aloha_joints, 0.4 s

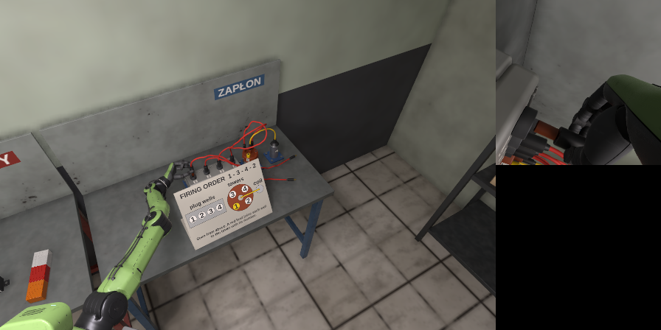R joints -28 81 47 -67 38, 111 -910 157, -85 -52 -6, 51 -85 14, 15, tips 15 29 124, 22 59 125, 6 60 125, -10 43 56. Torso joints 643. Base. Camera -439 25 1348, 17 -64 -75, -97 -25 -1
[-0.490, 1.418, 0.818, -1.169, 0.659, 0.16, 0.015, 0.029, 0.124, 0.022, 0.059, 0.125, 0.006, 0.060, 0.125, -0.010, 0.043, 0.056, 0.643, 0.000, 0.000, 0.000]

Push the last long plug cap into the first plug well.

[-0.495, 1.419, 0.820, -1.168, 0.662, 0.00, 0.019, 0.067, 0.107, 0.021, 0.041, 0.117, 0.005, 0.043, 0.115, -0.010, 0.043, 0.056, 0.643, 0.000, 0.000, 0.000]
